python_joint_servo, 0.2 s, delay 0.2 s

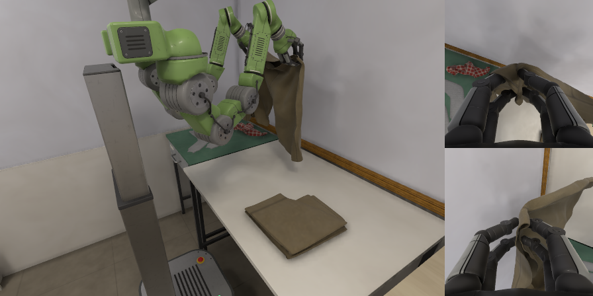R joints -22 35 63 62 47 -148 -109, 638 -35 567, 74 6 -67, -68 2 -74, 0, tips 19 -6 145, 18 10 146, -18 10 145, -18 -5 144. L joints 5 28 77 54 122 150 -134, 636 230 573, 72 0 -69, 24 -94 24, 0, tips 19 4 147, 18 -12 147, -18 -5 147, -18 10 148. Torso joints 757. Base. Camera -119 -820 684, 39 81 -44, 89 -46 -6
right.servo_j([-0.375, 0.605, 1.108, 1.075, 0.817, -2.579, -1.907])
right.gripper.move(0.000)
right.move_thumb(0.019, -0.006, 0.145)
right.move_index(0.018, 0.010, 0.146)
right.move_middle(-0.018, 0.010, 0.145)
right.move_ring(-0.018, -0.005, 0.144)
left.servo_j([0.082, 0.494, 1.351, 0.943, 2.126, 2.613, -2.332])
left.gripper.move(0.000)
left.move_thumb(0.019, 0.004, 0.147)
left.move_index(0.018, -0.012, 0.147)
left.move_middle(-0.018, -0.005, 0.147)
left.move_ring(-0.018, 0.010, 0.148)
torso.move(0.757)
base.move(0.000, 0.000, 0.000)

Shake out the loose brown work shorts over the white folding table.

right.servo_j([-0.376, 0.604, 1.109, 1.077, 0.817, -2.580, -1.907])
right.move_thumb(0.018, 0.017, 0.131)
right.move_index(0.018, -0.025, 0.123)
right.move_middle(-0.018, -0.022, 0.125)
right.move_ring(-0.018, 0.025, 0.124)
left.servo_j([0.081, 0.493, 1.353, 0.943, 2.124, 2.614, -2.333])
left.move_thumb(0.019, -0.024, 0.129)
left.move_index(0.018, 0.028, 0.120)
left.move_middle(-0.018, 0.033, 0.119)
left.move_ring(-0.018, -0.030, 0.120)
